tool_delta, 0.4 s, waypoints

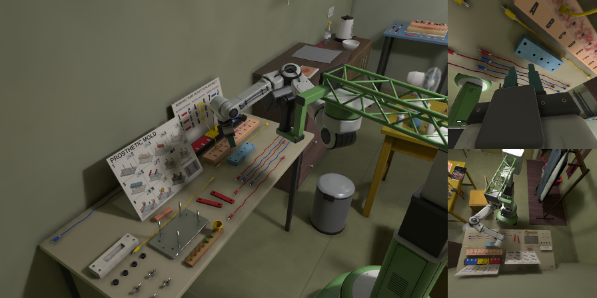R 32 950 1424, 23 97 9, -18 -5 98, 26. Base. Camera 1086, 0 57 82, 100 1 0

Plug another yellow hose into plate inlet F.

R590420514479469455500 B500500500
